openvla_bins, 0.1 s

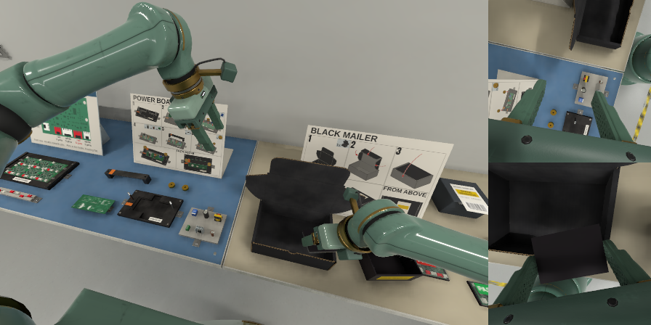R 204 204 495, -12 47 88, 99 2 13, 83. L -71 -65 450, 27 60 75, -23 80 -56, 60. Base. Camera 633, 0 -70 -72

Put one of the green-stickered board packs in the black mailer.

116 123 139 134 144 135 175 128 128 128 128 128 128 139 128 128 128
